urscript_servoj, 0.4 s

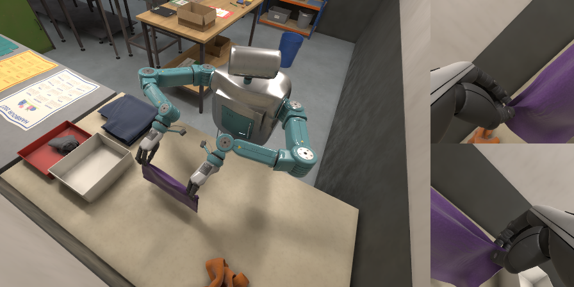R joints 113 41 -88 108 38 -74 75, 670 -156 966, 40 -1 -91, 91 -1 40, 4, tips 17 42 122, 21 61 126, 5 60 125. L joints 114 29 -90 103 38 -77 80, 673 83 965, 40 0 -91, -91 1 -40, 3, tips 18 -41 123, 22 -58 125, 4 -59 125. Torso joints 155. Base. Camera 923 282 1684, -55 -29 -79, -54 84 7
servoj([1.9657, 0.7092, -1.5429, 1.8900, 0.6716, -1.2858, 1.3157]) # right
rq_move(245) # right
set_thumb([0.017, 0.042, 0.122]) # right
set_index([0.021, 0.061, 0.126]) # right
set_middle([0.005, 0.060, 0.125]) # right
servoj([1.9895, 0.4995, -1.5758, 1.7924, 0.6646, -1.3386, 1.4011]) # left
rq_move(248) # left
set_thumb([0.018, -0.041, 0.123]) # left
set_index([0.022, -0.058, 0.125]) # left
set_middle([0.004, -0.059, 0.125]) # left
set_torso([0.155])
set_base([0.000, 0.000, 0.0000])

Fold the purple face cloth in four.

servoj([1.9107, 0.7263, -1.5581, 1.9291, 0.5743, -1.2723, 1.3734]) # right
rq_move(255) # right
set_thumb([0.018, 0.059, 0.115]) # right
set_index([0.020, 0.045, 0.120]) # right
set_middle([0.004, 0.053, 0.122]) # right
servoj([1.9398, 0.5140, -1.5981, 1.8279, 0.5781, -1.3250, 1.4443]) # left
rq_move(255) # left
set_thumb([0.017, -0.059, 0.115]) # left
set_index([0.020, -0.044, 0.119]) # left
set_middle([0.004, -0.051, 0.121]) # left
set_base([0.000, 0.000, 0.0001])
